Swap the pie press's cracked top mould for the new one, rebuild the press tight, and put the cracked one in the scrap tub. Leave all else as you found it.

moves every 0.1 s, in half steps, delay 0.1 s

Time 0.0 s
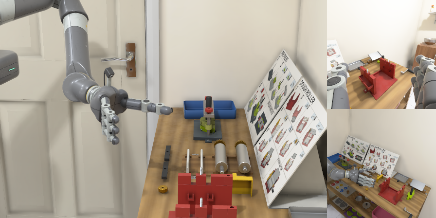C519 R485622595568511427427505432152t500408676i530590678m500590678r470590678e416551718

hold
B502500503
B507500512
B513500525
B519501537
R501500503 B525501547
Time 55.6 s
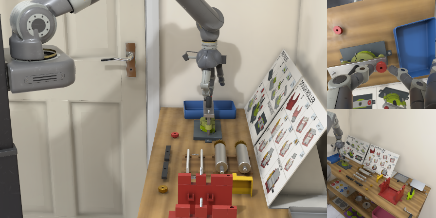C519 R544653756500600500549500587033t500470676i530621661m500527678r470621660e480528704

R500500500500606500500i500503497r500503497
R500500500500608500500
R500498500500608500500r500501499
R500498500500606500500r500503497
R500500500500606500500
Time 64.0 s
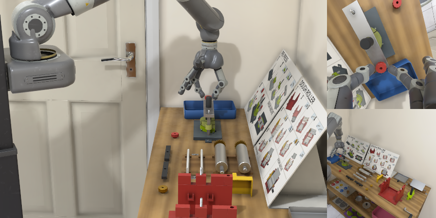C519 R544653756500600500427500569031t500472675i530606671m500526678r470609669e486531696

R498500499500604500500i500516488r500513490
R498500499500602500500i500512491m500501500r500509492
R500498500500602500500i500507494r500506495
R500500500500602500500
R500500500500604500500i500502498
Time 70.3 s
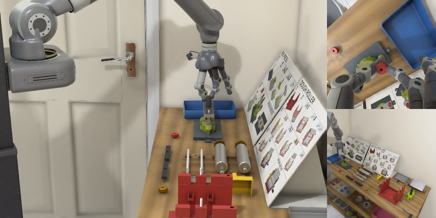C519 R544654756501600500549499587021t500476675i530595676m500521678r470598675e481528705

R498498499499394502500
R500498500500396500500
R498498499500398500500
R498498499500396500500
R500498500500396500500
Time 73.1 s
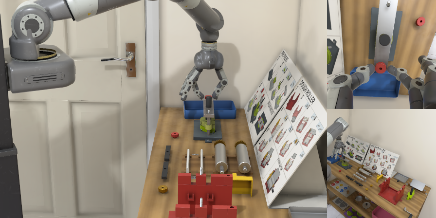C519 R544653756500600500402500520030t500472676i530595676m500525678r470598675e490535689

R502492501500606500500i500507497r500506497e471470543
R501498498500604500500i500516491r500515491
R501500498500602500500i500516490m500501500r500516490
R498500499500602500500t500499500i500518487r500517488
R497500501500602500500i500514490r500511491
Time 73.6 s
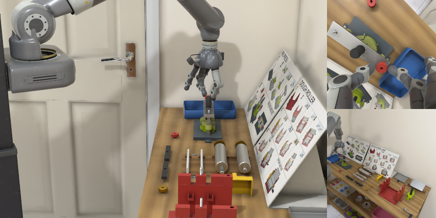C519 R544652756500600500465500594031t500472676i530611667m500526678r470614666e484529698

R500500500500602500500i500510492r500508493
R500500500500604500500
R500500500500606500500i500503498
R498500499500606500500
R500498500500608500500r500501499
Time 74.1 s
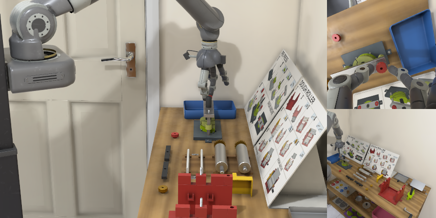C519 R544653756500600500561500579033t500471676i530625657m500527678r470624658e480528705

R500498500500608500500
R500500500500606500500i500502498
R500500500500608500500
R500500500500610500500
R500500500500612500500
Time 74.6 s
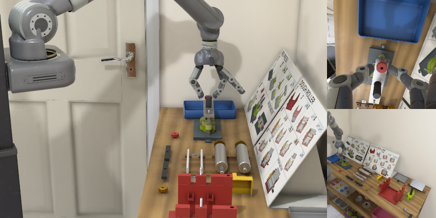C519 R544652756500600500599500486033t500471676i530623659m500527678r470625657e475528713

R498500499500612500500
R500500500500612500500
R500500500500612500500
R500500500500612500500
R498500499500612500500
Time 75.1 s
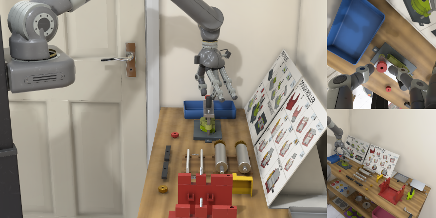C519 R544652756500600500533501405033t500471676i530623659m500527678r470625657e469529721

R500500500498612499500
R500500500498612499500
R500504500500614500500
R500506500500614500500
R500506500498610499500
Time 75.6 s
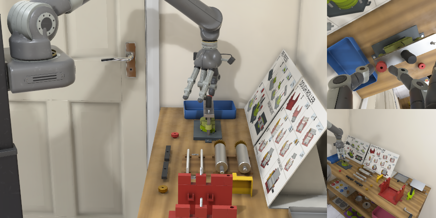C519 R544653756500600500430500428033t500471676i530623659m500527678r470625657e463534730

R500506500498608499500
R500504500500582500500
R500502500501538498500
hold
hold
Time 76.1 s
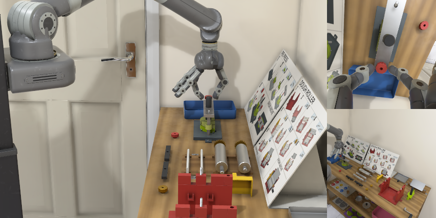C519 R544654756500600500400500491033t500471676i530623659m500527678r470625657e459539735

hold
R501500498500496500500t500505500i500502498m500495500
hold
R500498500499496502500t500505500m500495500
R500498500499494502500t500501500m500499500
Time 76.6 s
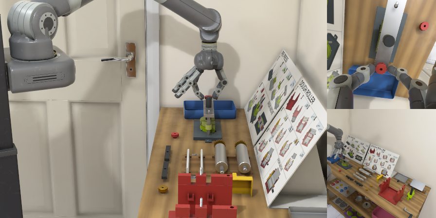C519 R544654756500600500401500489026t500474676i530622659m500523678r470625657e459538734

R500500500500492500500t500504499i500502498m500494498r500498502
R500500500500484500500t500510496i500498501m500485494r500493506
R500500500500448500500t500515494i500494505m500477490r500493506
R500500500500412500500i500492506m500479491r500492506
R500498500502394501500t500515495i500494505m500478492r500492506e523474468
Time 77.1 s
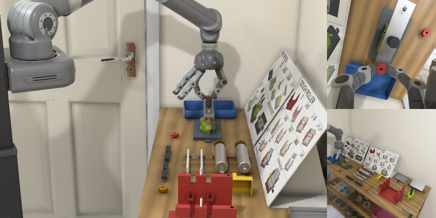C519 R544654756500600500409500459021t500476675i530616665m500521677r470619662e462536732

R500496500502388501500i500496503r500492506
R500496500500386500500i500498501r500492505
R500498500500386500500t500514495i500498501m500478491r500492505
R500498500500388500500r500492505
R500496500502388501500i500496502r500492505
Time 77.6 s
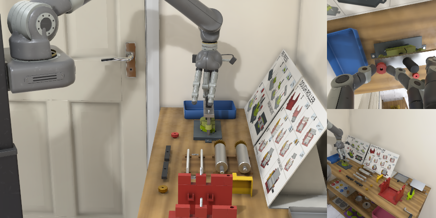C519 R544654756500600500494500400021t500476675i530608670m500521678r470607670e468531723

R498498499502386501500i500495503r500492504
R500498500502386501500i500495503
R499496502500388500500i500495503r500496502
R497496501500388500500r500496502
R497496501502390501500
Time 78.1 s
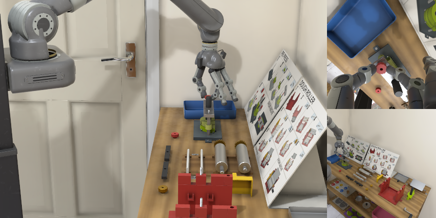C519 R544654756500600500586499449021t500476675i530602673m500521678r470598675e474528715

R497498501502392501500
R497496501500392500500
R497496501499392502500
R497496501499392502500
R497496501500392500500
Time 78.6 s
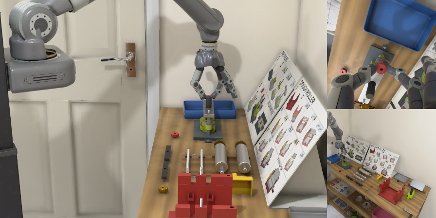C519 R544654756500600500587500550021t500476675i530601674m500521678r470595677e479528707

R497496501500392500500
R497496501500394500500
R497496501499394502500
R498496499499396502500
R498496499500398500500
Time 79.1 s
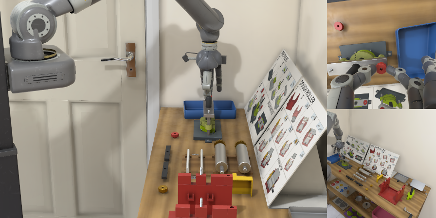C519 R544654756500600500501500600021t500476675i530601674m500521678r470595677e484530700

R498496499500398500500
R498496499500398500500
R498496499500398500500
R498496499500396500500e520516465
R496498499499392502500e534534444
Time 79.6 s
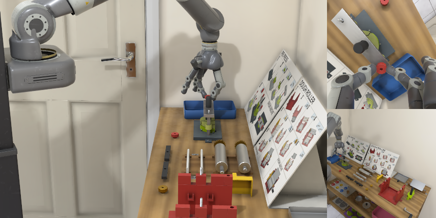C519 R544653756500600500416500555021t500476675i530601674m500521678r470595677e488532693

R499502497499396502500e539548435
R501500498502432501500e528536455
R500500500
R499500502500498500500
hold
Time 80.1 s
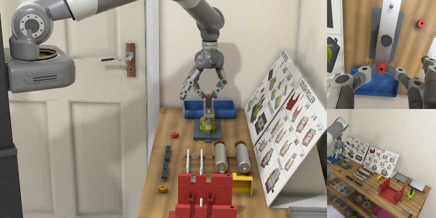C519 R544653756500600500400500496021t500476675i530601674m500521678r470595677e493539684

R500498500
R501486498
R498472499
R489458496
R477448494500498500500
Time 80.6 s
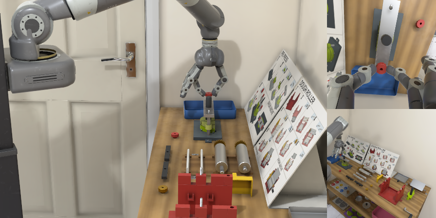C519 R544649756500600500400500496021t500476675i530601674m500521678r470595677e492535682

R449462487500496500500
R421486478500494500500
R408502473500494500500e483452463
R408508473499494502500e485462470
R417528476499494502500e491478484
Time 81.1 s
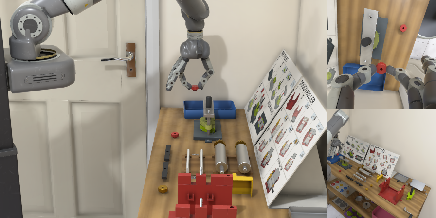C519 R525643750501600501400501492021t500476675i530601674m500521678r470595677e487521674

R432552482499496502500e501500496
R460576489499496502500e514528509
R482592496499498502500e523550520
R496598499e526560523
R500592500e523562525
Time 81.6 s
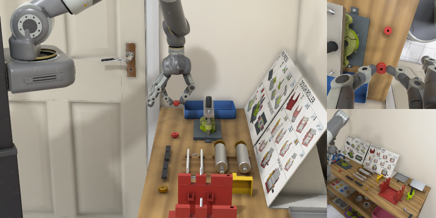C519 R513662747500600500401500488021t500476675i530601674m500521678r470595677e491529677

R500574500e517550518
R500554500e511536512
R500538500
R499526502
R498514499
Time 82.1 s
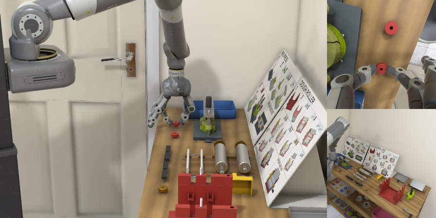C519 R513679747500600500401500489021t500476675i530601674m500521678r470595677e494539681

hold
hold
R503500499t500508498m500488496
Rt500501500m500499500
Rt500499500m500501500
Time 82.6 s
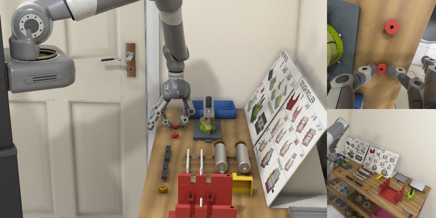C519 R513680747500600500401500488022t500476676i530601674m500521678r470595677e494539681

Rt500497500m500502500
Rt500496500m500503500
Rt500493500i500506497m500507500r500507497
Rt500492500i500513491m500509500r500517491
Ri500512492r500521487
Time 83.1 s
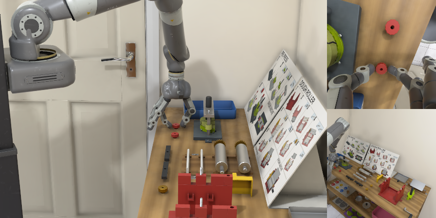C519 R513680747500600500401500488036t500469676i530608671m500528678r470602674e494539681

Ri500508494r500519487
Ri500515488r500512491
Rr500509493
Rr500505495
Ri500508493r500504497
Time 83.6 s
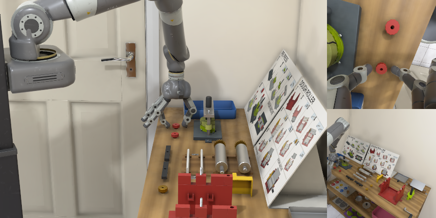C519 R513680747500600500401500488044t500466676i530620661m500532678r470623658e494539681

Ri500505496
Rr500504496
hold
R500496500
R500492500r500503497
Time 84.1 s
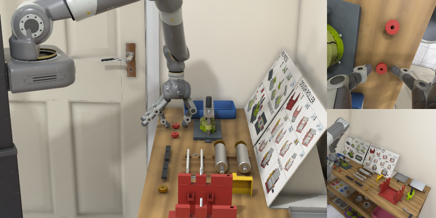C519 R513680747500600500401500488044t500465676i530625657m500532678r470622660e494539681

R498482499r500503497
R498464499
R500442500
R500418500r500503497
R500402500
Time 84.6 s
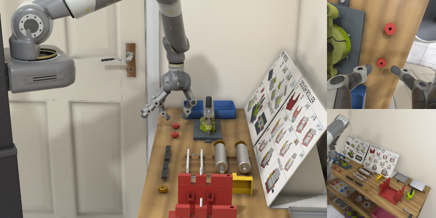C519 R513667747500600500401500488044t500465676i530625657m500533678r470621661e491530678

R501398498e476440471
R505402497r500503497e476448471
R521406494499504502500e477454473
R542424489499508502500r500503497e487472477
R572456480499512502500r500503497e502500482
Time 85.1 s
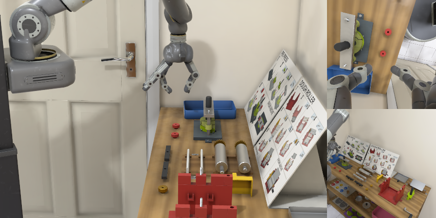C519 R517641746500600500400500491044t500465676i530625657m500533678r470619662e485516670

R591484474499514502500r500503497e515522488
R598502472500516500500r500503497e521534494
R587508474500516500500e520534498
R566506480500512500500e515528501
R542504487499506497500e510518501
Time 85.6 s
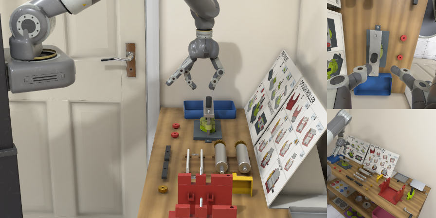C519 R541640739499600500400499505044t500465676i530625657m500533678r470616665e489523669

R518502496499502497500
R504500499r500506495
hold
hold
R500520500t500498500m500502500r500505496
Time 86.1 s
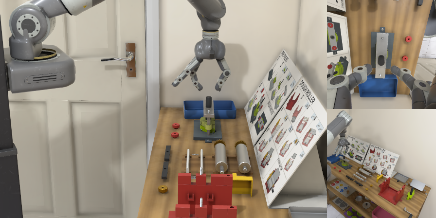C519 R543640738500600500400500506044t500465676i530625657m500533678r470618663e490525669

R500542500r500505496
R499556502r500505496
R502558501r500504496
R500552500
R500544500
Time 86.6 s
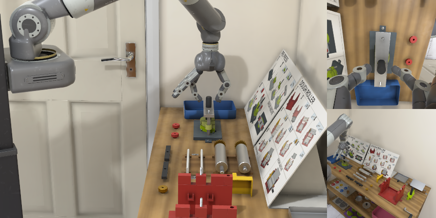C519 R543654738500600500400500506047t500464676i530625657m500534678r470623658e493532671

R500536500
R500528500
R498516499
hold
hold
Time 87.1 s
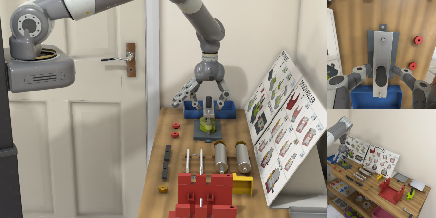C519 R543660738500600500400500506047t500464676i530625657m500534678r470624657e494536672

Rt500504500m500496500
Rt500505500m500495500
Rt500505500m500495500
Rt500505500m500495500
Rt500505500m500495500
Rt500501500m500499500
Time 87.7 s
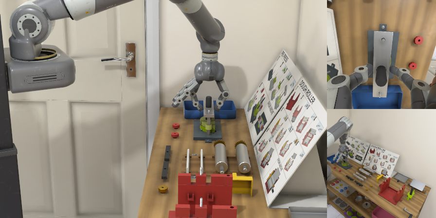C519 R543660738500600500400500506036t500469676i530625657m500529678r470624657e494536672

R500500500t500507498i500497502m500490497r500497503
Rt500514495i500494505m500479492r500493506
R500498500t500519493i500493506m500472489r500493506
R500488500i500492506r500492506
R500476500t500519494i500492506m500472489r500492506
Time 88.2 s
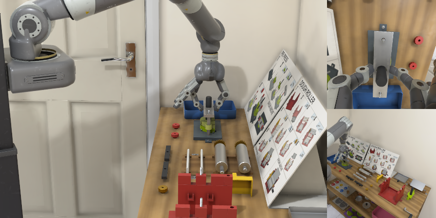C519 R543659738500600500400500506032t500471675i530618663m500526677r470617663e494535672

R500470500i500492506r500492506
R500468500500502500500i500492505r500492505
R500460500i500492505r500492505
R498454499i500492505r500492505
R498446499i500492505r500492505e489474488
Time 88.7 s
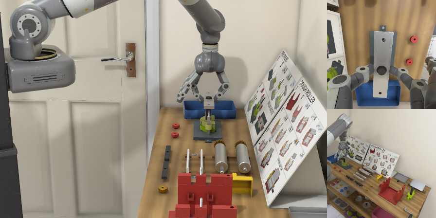C519 R543649738500600500400500506032t500472675i530605671m500527677r470605671e492529671

R496444499i500492504r500492504
R472452497
R441464495
R418484492i500497501r500497501
R408504490
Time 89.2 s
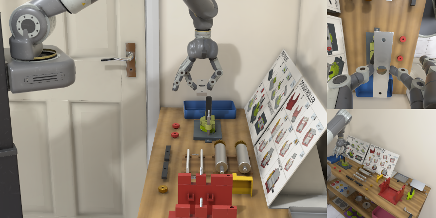C519 R532639737501600500400501507032t500472675i530597675m500527677r470597675e486517666

R406522490
R415534490
R439558492e508512503
R465582497
R486596497
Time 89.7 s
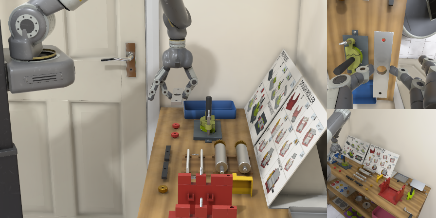C519 R513652735500600500400500507031t500472675i530595676m500527677r470595676e486517667

R496592501
R498572499
R500550500
R500526500
hold
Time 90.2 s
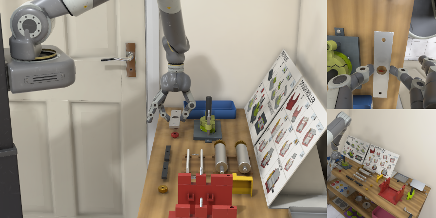C519 R512670735500600500400500507031t500472675i530595676m500527677r470595676e491528672

hold
hold
hold
hold
R502518501
R502536501499500502500
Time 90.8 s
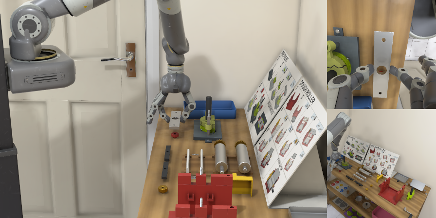C519 R512672735500600500400500506031t500472675i530595676m500527677r470595676e491529673

R500536500
R501524498
R501510498
hold
hold
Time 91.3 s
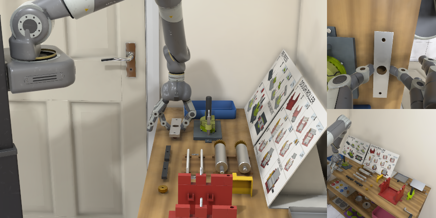C519 R512678735499600499400499506031t500472675i530595676m500527677r470595676e493533674

R499500502t500514496m500478493
Rt500505499m500492498
Rt500499500m500501500
Rt500498500m500502500
Rt500497500m500503500
Rt500496500m500503500
Rm500503500
Ri500507497r500507497
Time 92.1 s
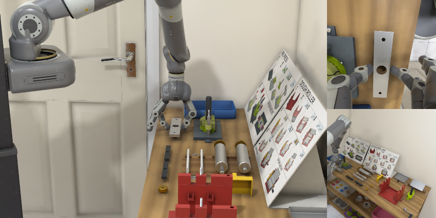C519 R512678735499600500400499506041t500467676i530595676m500531678r470595676e493533675

Rt500498500i500518490m500502500r500518490
Ri500520488r500520488
Ri500518488r500518488
Rt500499500i500513490r500513490
Ri500509493r500509493
